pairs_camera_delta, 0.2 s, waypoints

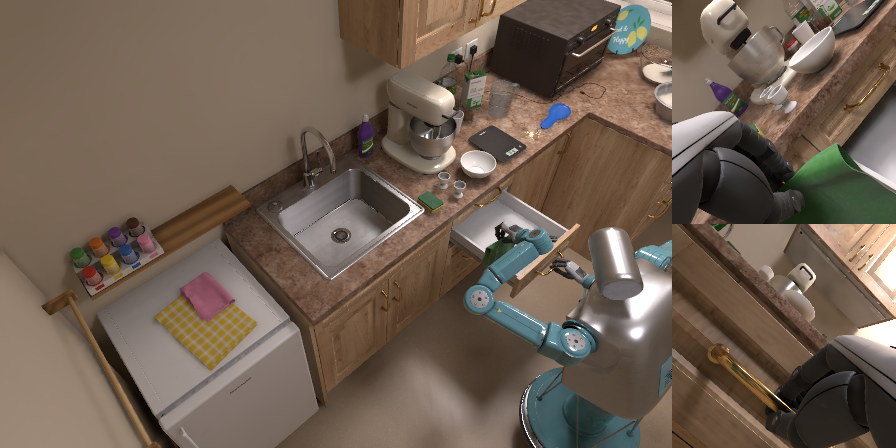R 947 190 2091, -47 -4 88, -44 -86 -27, 0, tips 15 45 122, 21 53 125, 5 52 122. L 626 58 1797, -5 46 88, 44 81 -40, 1, tips 16 -42 122, 21 -57 124, 5 -58 124. Base. Camera 2399, -6 -66 -75

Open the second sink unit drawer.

R: position x=+5 y=+2 z=-6 rotation rx=+0.3 ry=-0.1 rz=-0.1 thumb thumb_x=+4 thumb_y=+26 thumb_z=-14 index index_x=-1 index_y=-19 index_z=-10 middle middle_x=+0 middle_y=-4 middle_z=-3 | L: position x=+0 y=+0 z=-1 rotation rx=+0.1 ry=+0.0 rz=+0.0 grip=-1 thumb thumb_x=+2 thumb_y=-13 thumb_z=-5 index index_x=-1 index_y=+9 index_z=-3 middle middle_x=+0 middle_y=+3 middle_z=-1 | base forward=+0 left=+0 turn_left=+0.0
